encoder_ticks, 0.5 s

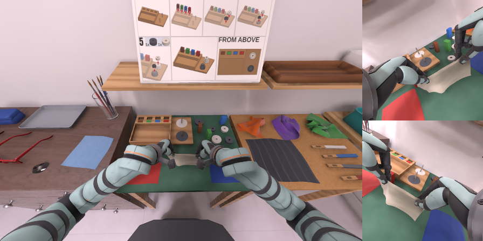R joints 29 30 -34 138 54 -114 106, 404 -68 105, 1 37 -93, 100 -3 0, 0, tips 13 32 104, 14 42 105, 5 38 53. L joints 33 27 -39 134 53 -113 105, 406 34 104, -1 -37 -93, -100 3 0, 0, tips 13 -38 105, 14 -48 107, 5 -38 53. Torso joints 191. Base. Head 0 37. Camera 178 0 568, 67 0 -75, 0 -100 0
2379,2390,1657,3621,2658,753,3252,0,13,32,104,14,42,105,5,38,53,2428,2353,1609,3578,2649,762,3246,0,13,-38,105,14,-48,107,5,-38,53,191,0,0,2048,2047,2472

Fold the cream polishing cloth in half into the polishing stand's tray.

2410,2358,1652,3611,2679,704,3281,0,15,52,96,18,20,94,5,37,53,2432,2372,1641,3593,2691,749,3244,0,15,-60,96,18,-20,94,5,-38,52,191,0,0,2048,2047,2472
